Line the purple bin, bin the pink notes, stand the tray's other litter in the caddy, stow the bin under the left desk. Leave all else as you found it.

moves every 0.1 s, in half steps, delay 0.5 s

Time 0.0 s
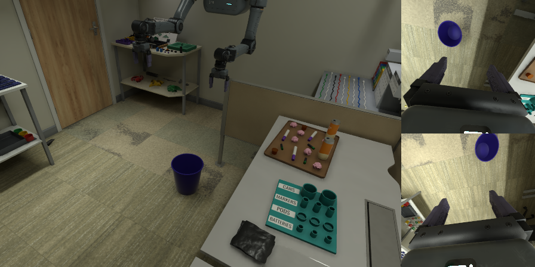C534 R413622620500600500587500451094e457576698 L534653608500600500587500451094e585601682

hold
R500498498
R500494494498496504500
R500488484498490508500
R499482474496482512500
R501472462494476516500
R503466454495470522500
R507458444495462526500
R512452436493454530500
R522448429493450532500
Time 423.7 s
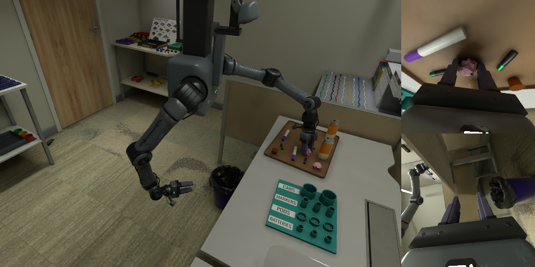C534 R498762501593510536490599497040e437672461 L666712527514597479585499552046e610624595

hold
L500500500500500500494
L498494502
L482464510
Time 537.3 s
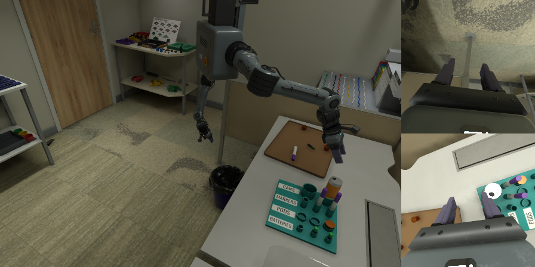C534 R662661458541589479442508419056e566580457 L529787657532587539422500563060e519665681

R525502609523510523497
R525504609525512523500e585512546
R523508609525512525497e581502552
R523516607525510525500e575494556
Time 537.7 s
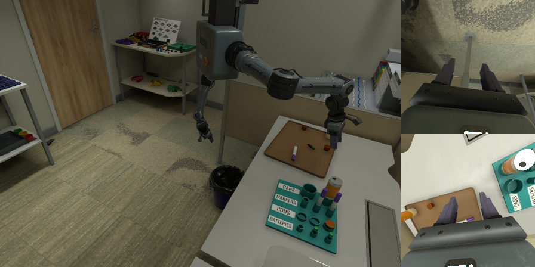C534 R667661482523597493434510426050e587584462 L529787657532587539422500563060e519665681

R520524604525510525497e571488558
R518534594525512523500e559492557
R516546584525512523497e557500557
R512566568525510523500e549522559
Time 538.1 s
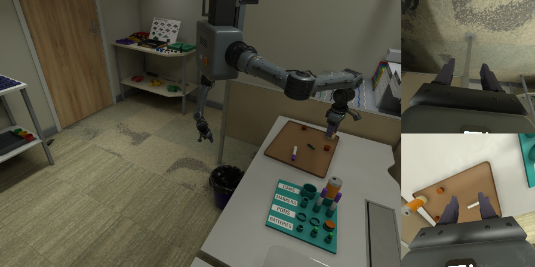C534 R672661506506599509426511434044e605586472 L529788657532587539422500563060e519665681

R509582554525510523500e546544563
R505594544523512523500e542558567
R505596538521510522500
R503576524514506514500
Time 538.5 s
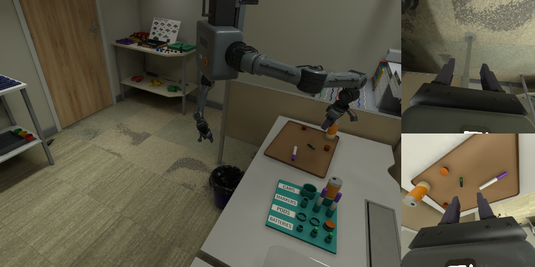C534 R677668528489595528419507442038e620584485 L529787657532587539422500563060e519665682

R502550510508504506500
R502528498
R502514498
hold
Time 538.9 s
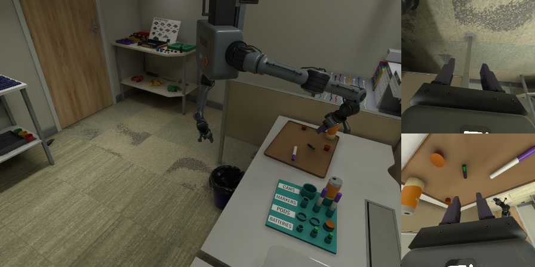C534 R679686540475586545414501450038e630596501 L529788656532587539422500563060e519665681

hold
hold
hold
R498532496500506500500
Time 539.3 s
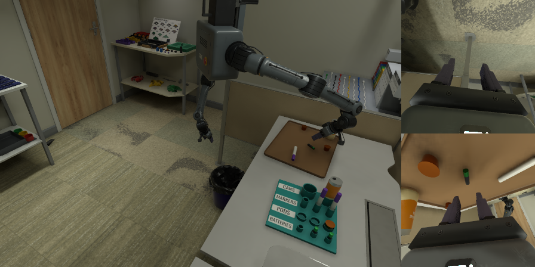C534 R679696542472582551412500452038e632601508 L528787657532587539422500563060e519665682

R496564494500512500500
R494568496
R498550498
R504532500
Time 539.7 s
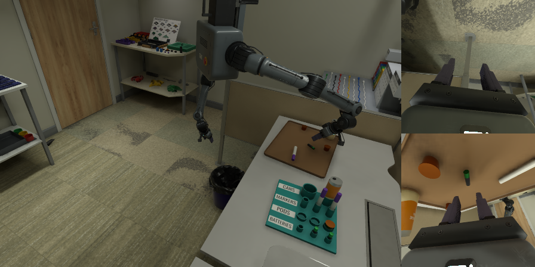C534 R679696542472582550412500452038e632601507 L529787657532587539422500563060e519665682

R504520500
R500510500
hold
hold
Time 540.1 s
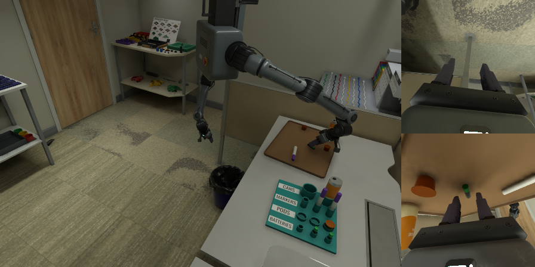C534 R678709541475582552410500456038e631609511 L528787657531587539422500563060e519665682

R500500500500500500493
hold
hold
R500500500500500500493
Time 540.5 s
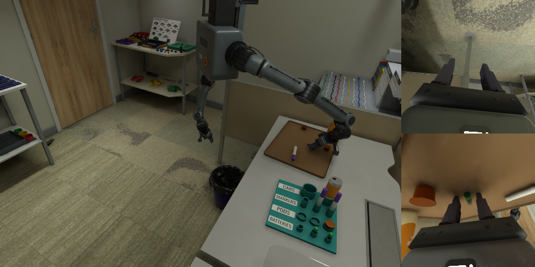C534 R679711541475582552410500456038e631611514 L528787657532587539422500563060e519665682

R502500500500500500493
R502500500500500500493
R500500500500500500493
R498500500500500500493
R498500500500500500494
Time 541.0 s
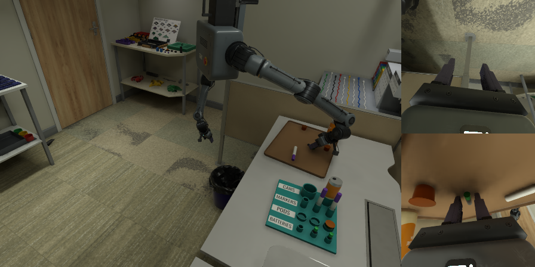C534 R679711541475582552410500456031e631611514 L529787657532587539422500563060e519665682

R500500500500500500495
hold
R500500500500500500495
R500500500500500500504
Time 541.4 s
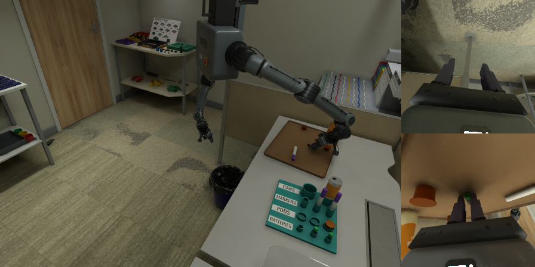C534 R679711541475582552410500456014e631611514 L529787657532587539422500563060e519665682

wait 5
R496458490494502498500
R489414476488502494500
R485400450480502492500
R474416437474502491500e452432401
R464442423470504491500e450444415
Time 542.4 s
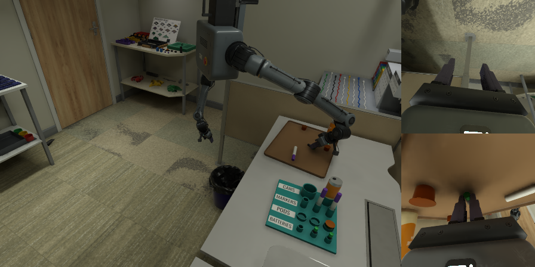C534 R679711541475582552410500456013e631611514 L529787657532587539422500563060e519665682

R454464411470504491500
R452478401470504491500
R452488397470504491500
R452494399472504491500
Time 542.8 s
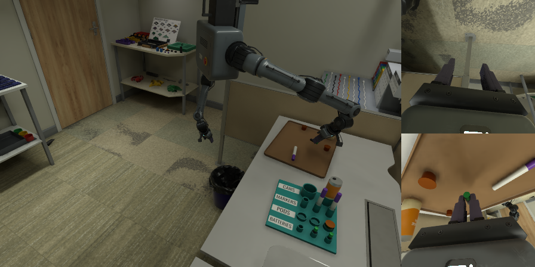C534 R676695534480588542409499458013e626601496 L529788656532587539422500563060e519665682

R452498399472504491500
R452500397472504491500
R450500397472504491500
R450500397472504491500
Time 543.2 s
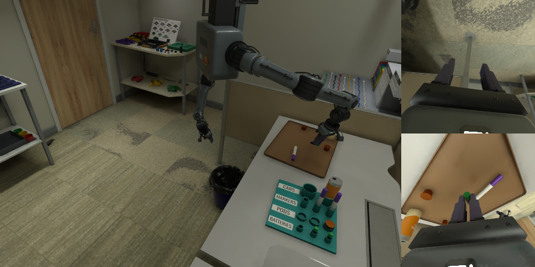C534 R665687511489598518408497462013e609591476 L528788656532587539422500563060e519665681

R452500397472504491500
R452500399472504491500
R452498399472504493500
R452498399472504493500e437490479
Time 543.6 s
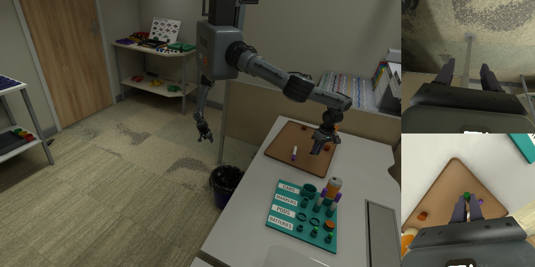C534 R654687489496600497406496466013e595588466 L529787657532587539422500563060e519665681

R452498397472504491500e436492482
R450498399472504491500
R450498397472504491500
R450498399472502491500
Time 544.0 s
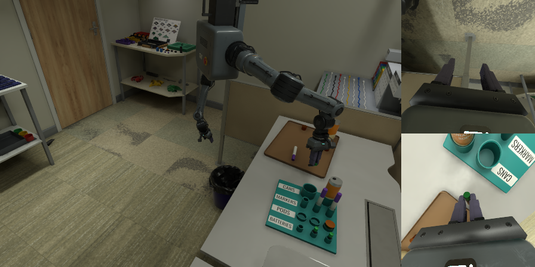C534 R643687466502597476405495470013e581585460 L528787657532587539422500563060e519665681

R450496399472502489500
R450498399472504489500e450484497
R452500399472504491500e458488501
R452502399472504491500
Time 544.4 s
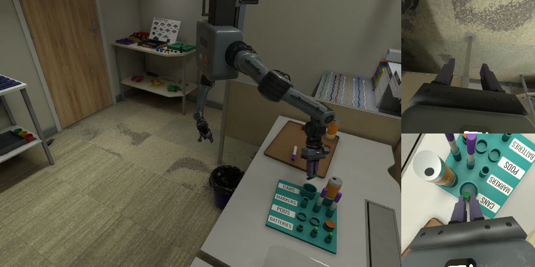C534 R632687444508589456404495474013e568582457 L528787657532587539422500563060e519665681

R452508401472504489500
R454524407472504489500
R458536417472504491500
R473540447480502494500
